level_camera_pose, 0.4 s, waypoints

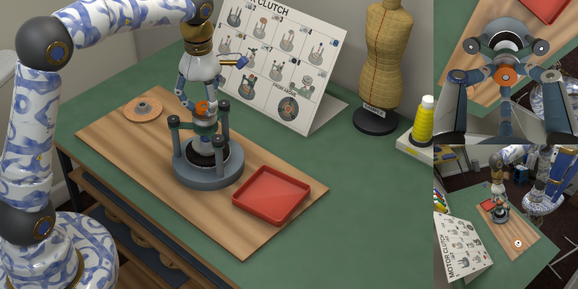R -77 877 1142, 0 100 0, -58 0 -82, 35, tips 0 -25 146, 22 12 146, -22 13 147. Base. Camera 1872, -4 66 75, 100 5 0
R481719535500600500442500418035t500500500i500500500m500500500 B500500500

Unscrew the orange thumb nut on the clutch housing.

R481719535500600500510500400020t500508497i489493495m513494494
